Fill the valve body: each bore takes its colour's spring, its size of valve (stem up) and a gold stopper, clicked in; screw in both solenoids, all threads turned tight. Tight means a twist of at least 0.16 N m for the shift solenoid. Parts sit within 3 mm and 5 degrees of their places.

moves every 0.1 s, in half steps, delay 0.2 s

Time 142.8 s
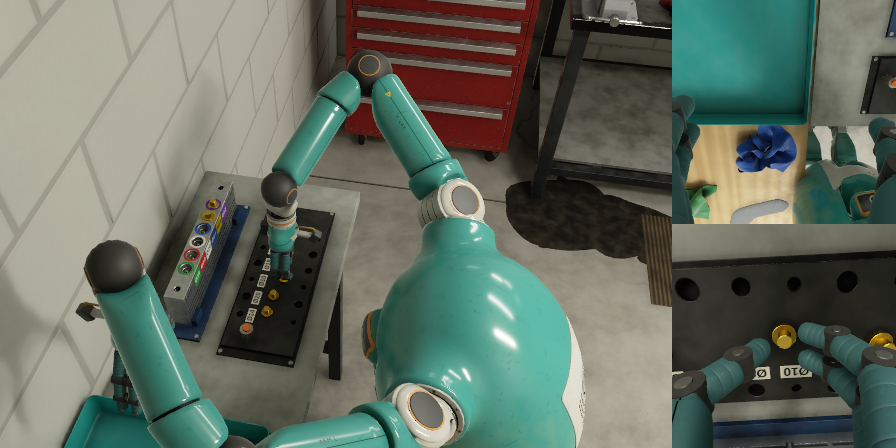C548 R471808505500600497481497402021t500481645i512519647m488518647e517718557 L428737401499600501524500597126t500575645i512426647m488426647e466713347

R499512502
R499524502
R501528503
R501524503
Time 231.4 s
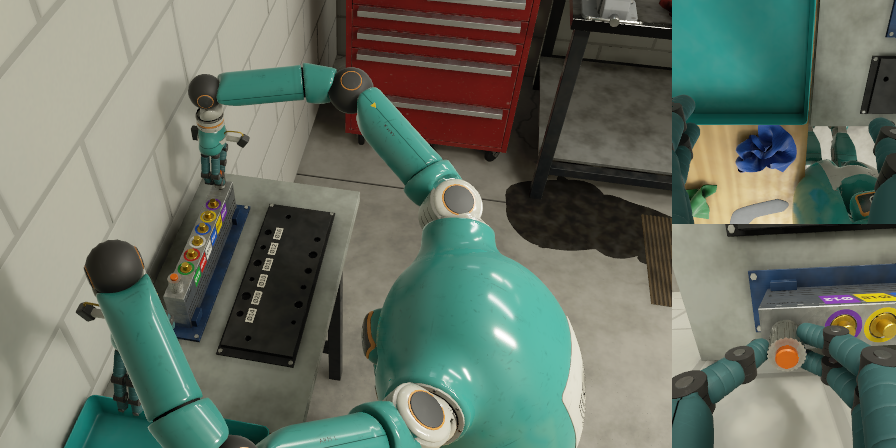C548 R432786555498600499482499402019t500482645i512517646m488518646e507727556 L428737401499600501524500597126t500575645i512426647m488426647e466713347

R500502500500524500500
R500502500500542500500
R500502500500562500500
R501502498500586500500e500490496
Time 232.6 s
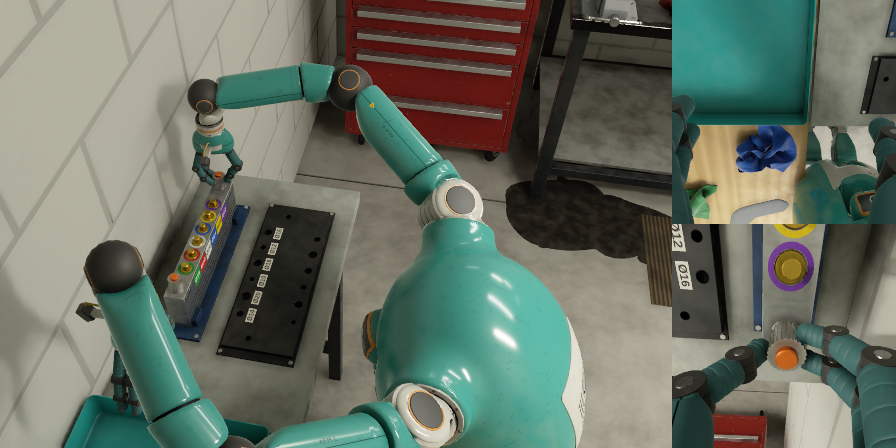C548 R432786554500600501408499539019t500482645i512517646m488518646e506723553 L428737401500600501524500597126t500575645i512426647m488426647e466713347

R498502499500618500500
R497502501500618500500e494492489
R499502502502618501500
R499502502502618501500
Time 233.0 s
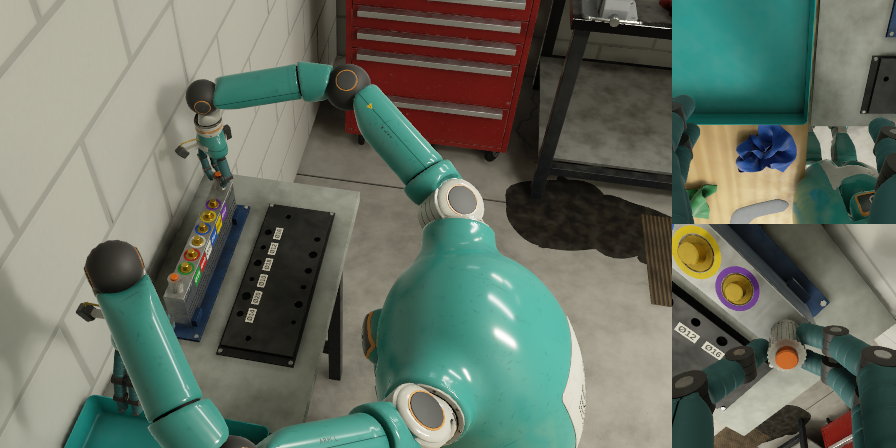C548 R431786554501600501460499592019t500482645i512517646m488518646e505721551 L428737401499600501524500597126t500575645i512426647m488426647e466713347

R499502502500618500500
R499502502500616500500e494504499
R499502502501618498500
R499502502501618498500
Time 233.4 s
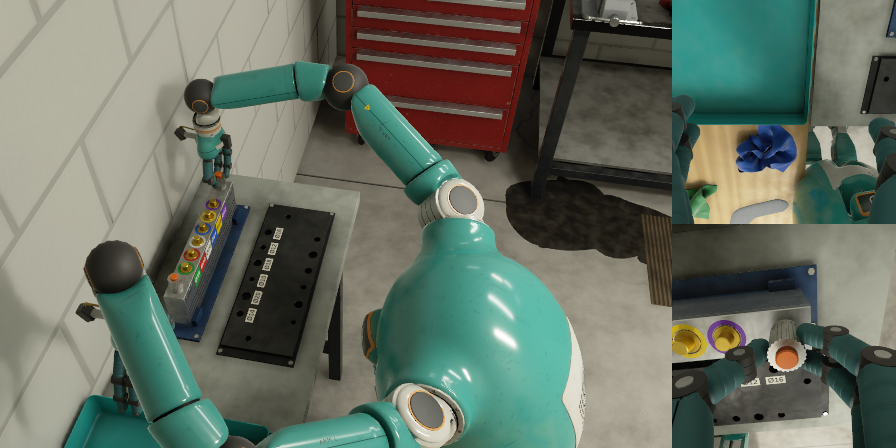C548 R431786554501600500554499584019t500482645i512517646m488518646e504721550 L428737401500600501524500597126t500575645i512426647m488426647e466713347

R501502503502608501500
R502502501502570501500
hold
hold
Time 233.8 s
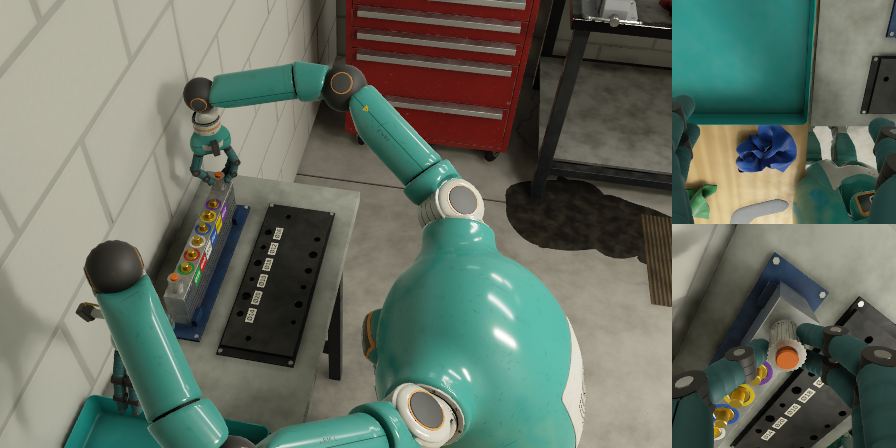C548 R431786554501600499596499527019t500482645i512517646m488517646e504720549 L428737401499600501524500597126t500575645i512426647m488426647e466713347

hold
Rt500507497i500494498m500494498
Rt500500499i500499500m500499500
Rt500499500i500502500m500502500
R500502500498494499500t500498500i500503500m500503500
R500502500498476499500t500497500i500504500m500504500
R500500500500452500500t500496500i500505500m500505500
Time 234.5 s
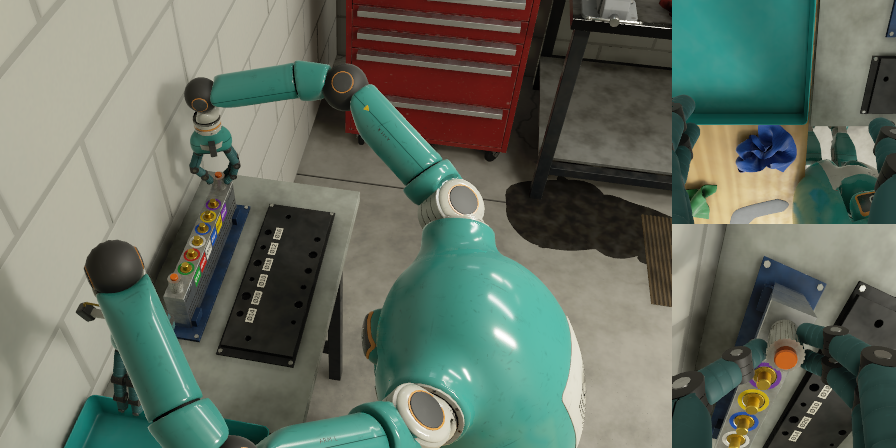C548 R431786554501600499597499525022t500479645i512518646m488519647e504720549 L428737401499600501524500597126t500575645i512426647m488426647e466713347

R501498498500420500500t500496500
R501500498500396500500i500503500m500503500e500506504
R501500498500384500500t500499500
R500500500498382499500
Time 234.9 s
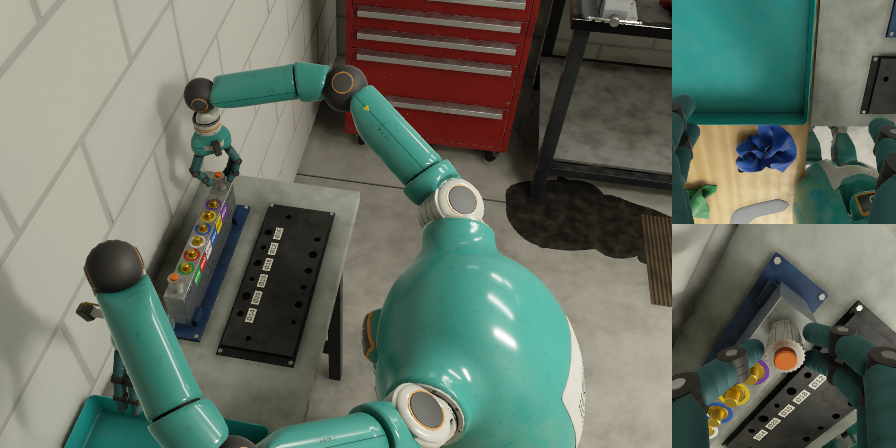C548 R431786554502600500576499565031t500475645i512523646m488523647e504722550 L428737401499600501524500597126t500575645i512426647m488426647e466713347

R500500500498382499500e503510508
R503500499498382499500
R503500499500382500500e506502507
R502502501500382500500
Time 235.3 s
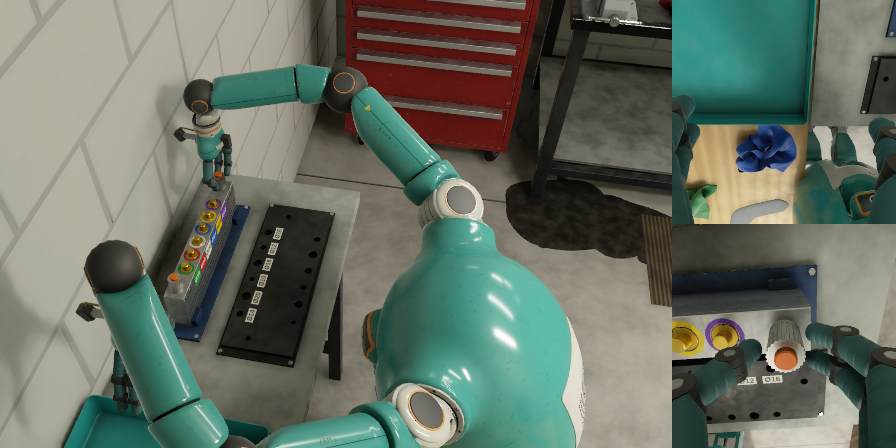C548 R431786554502600501499499600033t500474645i512524646m488524647e505724552 L428736401499600501524500597126t500575645i512426647m488426647e466713347

R500498500497380501500
R502500501498382499500e505508509
R501502503498382499500
R501500503500380500500
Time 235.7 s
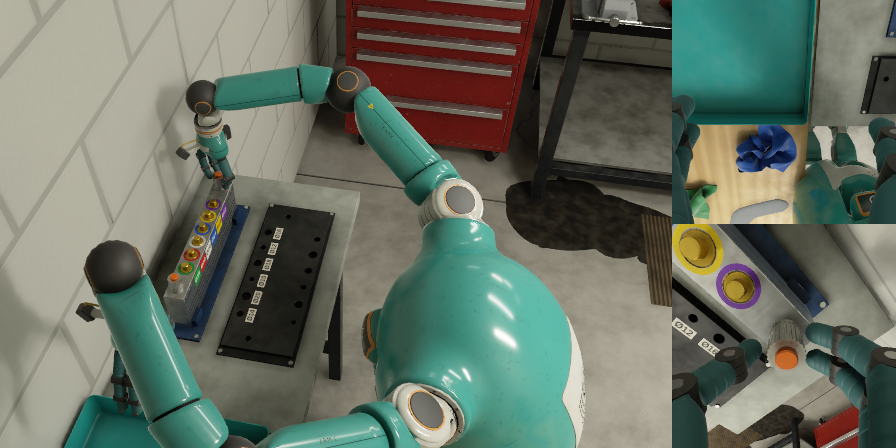C548 R432786554500600502422499563033t500474645i512524646m488524647e507725554 L428737401499600501524500597126t500575645i512426647m488426647e466713347

R501498503500382500500e507506508
R502500501498382499500
R500500500498380499500
R499502502500380500500e502510505
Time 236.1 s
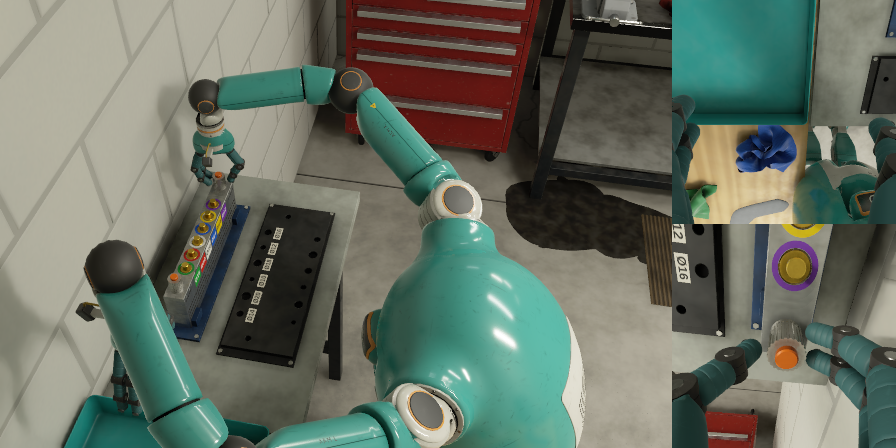C548 R432786554498600501402499480033t500474645i512524646m488524647e508727556 L428737401499600501524500597126t500575645i512426647m488426647e466713347

R497500501500382500500
R497500501498382499500
R497502501498380499500e496510500
R497500501500382500500
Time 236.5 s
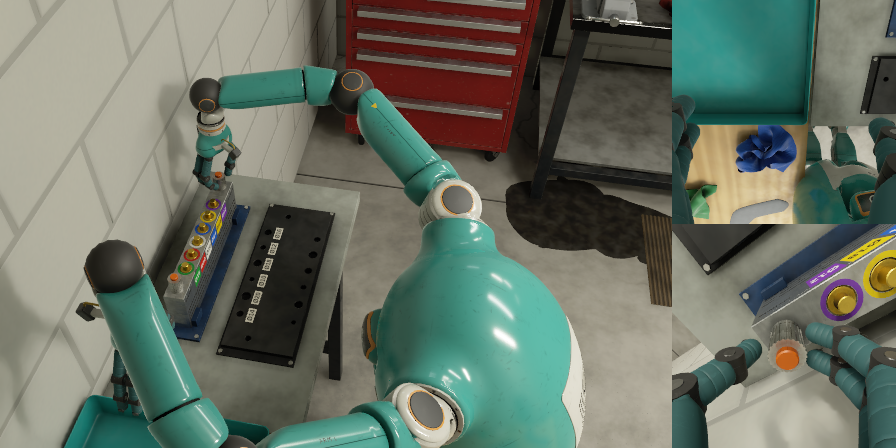C548 R432786554498600500454499411033t500474645i512524646m488524647e507730557 L428737401499600501524500597126t500575645i512426647m488426647e466713347

R498500499500380500500
R498502499500388500500e495504498
R498500499500430500500
hold
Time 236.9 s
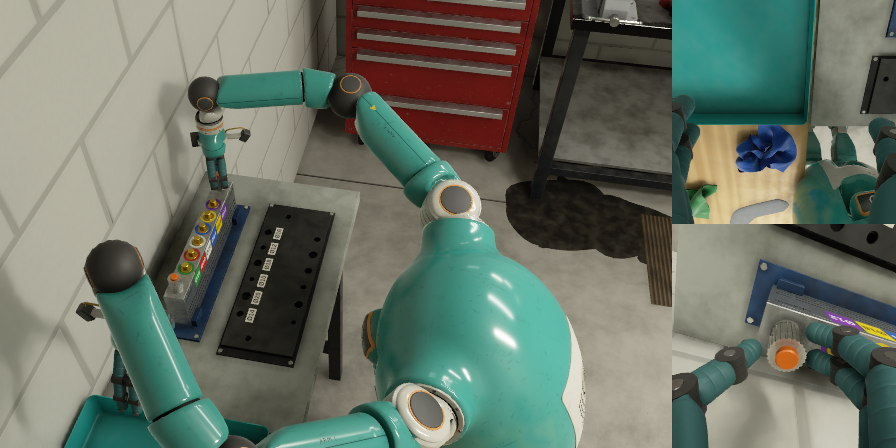C548 R431787554499600498539499408033t500474645i512524646m488524647e506732557 L428737401499600501524500597126t500575645i512426647m488426647e466713347

hold
R500500500500500500500
hold
Rt500504500i500496500m500496500
Ri500495500m500495500
Rt500504500m500495500
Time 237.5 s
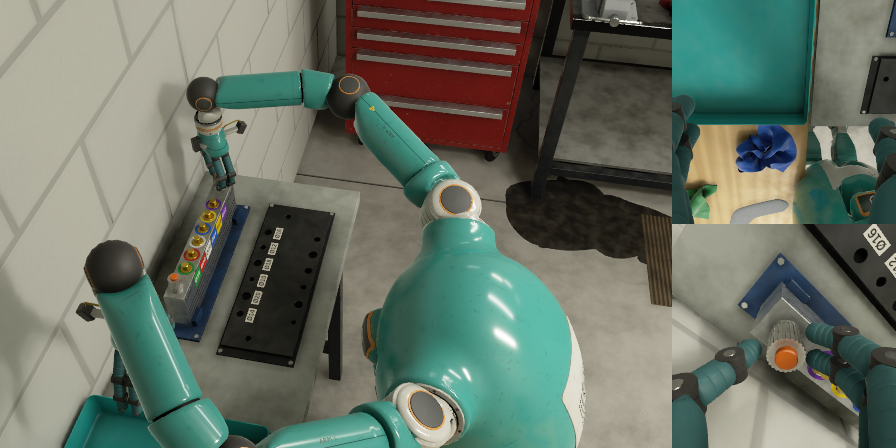C548 R431787554499600498557499418033t500474645i512524646m488524647e506731556 L428737401500600501524500597126t500575645i512426647m488426647e466713347

Rt500504500i500495500m500495500
Rt500504500i500495500m500495500
Rt500499500i500495500m500495500
Rt500503499i500498499m500498499
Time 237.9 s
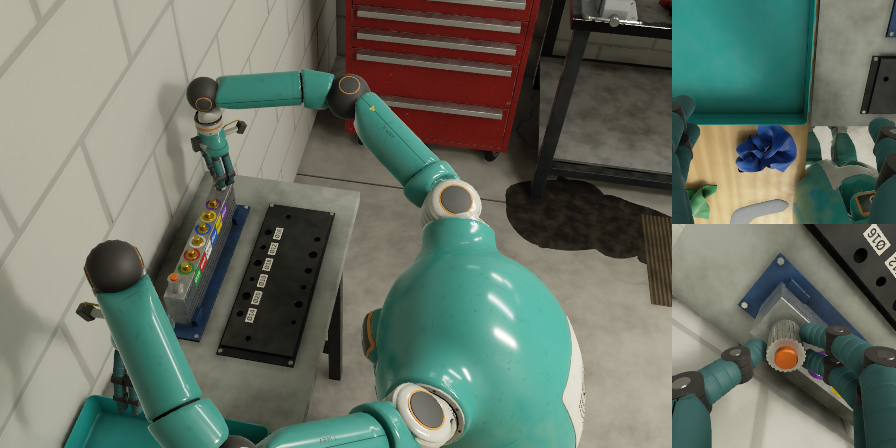C548 R431786554499600498557499418022t500479646i512518647m488518647e506731556 L428737401499600501524500597126t500575645i512426647m488426647e466713347

Rt500509497i500494498m500494498
Rt500515494i500491496m500491496
Rt500515494i500489496m500489496
R502500501500504500500t500515495i500488496m500488496
R502500501500522500500
R502500501500546500500i500489496
R502500501500578500500
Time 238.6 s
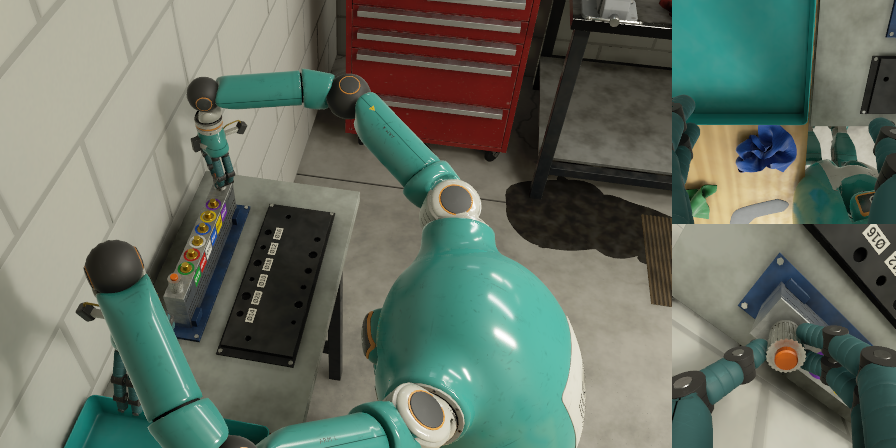C548 R431787554499600498551499414019t500481645i512517646m488517646e506731557 L428737401499600501524500597126t500575645i512426647m488426647e466713347

R502500501500604500500
R502500501502618501500e504488500
R503500499502618501500
R503500499500620500500e501486498
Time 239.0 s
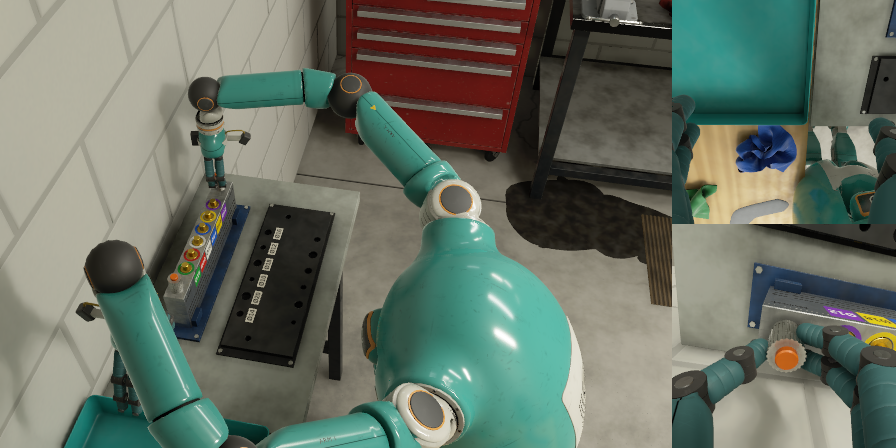C548 R431787554498600499483499401019t500482645i512517646m488517647e507730557 L428737401500600501524500597126t500575645i512426647m488426647e466713347

R501500498500620500500
R501500498500618500500
R501500498500618500500e498488495
R501500498500620500500
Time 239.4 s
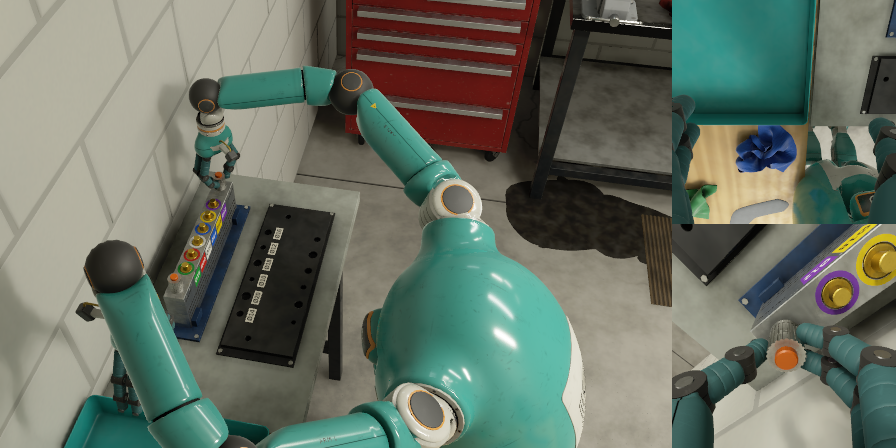C548 R432787554498600501413499450019t500481645i512517646m488517647e508728556 L428737401500600501524500597126t500575645i512426647m488426647e466713347

R499500497502618501500
R499500497500618500500e493490490 Le500504500
R499500497500620500500
R498500499502620501500
